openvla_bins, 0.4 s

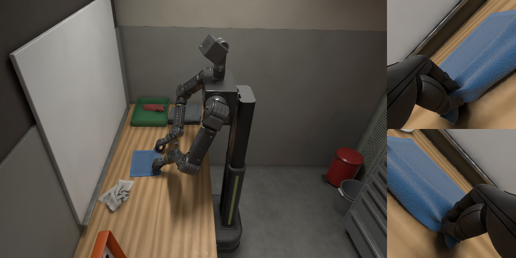R -245 161 1854, -26 81 53, -95 -10 -30, 0, tips 13 30 105, 18 41 105, 3 43 106, -11 38 102, -23 40 92. L -242 262 1714, -27 76 59, 96 25 11, 5, tips 14 -27 104, 19 -44 106, 2 -45 106, -11 -37 102, -24 -40 91. Base. Camera 1254, 2 -81 -59

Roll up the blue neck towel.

149 126 128 130 137 115 0 128 128 128 128 128 128 128 128 128 128 128 128 128 128 128 151 127 127 129 138 114 1 128 127 128 128 128 128 128 129 128 128 128 128 128 128 128 128 128 128
